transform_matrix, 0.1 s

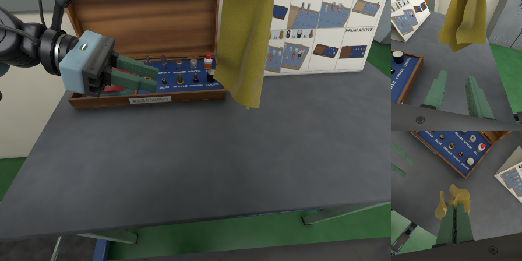R 516 -79 347, 24 -1 -97, 79 -58 20, 3. L 499 61 165, -1 -93 -37, -100 1 1, 30. Base. Head -4 53. Camera 231 -5 354, 60 -4 -80, -7 -100 0
right matrix: 0.560 0.794 0.237 0.516 0.818 -0.576 -0.005 -0.079 0.133 0.197 -0.971 0.347; gripper: 0.003
left matrix: 0.005 -1.000 -0.008 0.499 -0.372 0.006 -0.928 0.061 0.928 0.008 -0.372 0.165; gripper: 0.030
base: 0.000 0.000 0.000
head: -0.069 0.926

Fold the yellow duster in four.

right matrix: 0.472 0.849 0.236 0.516 0.875 -0.484 -0.006 -0.078 0.109 0.209 -0.972 0.347; gripper: 0.005
left matrix: 0.005 -1.000 -0.008 0.496 -0.370 0.006 -0.929 0.050 0.929 0.008 -0.370 0.165
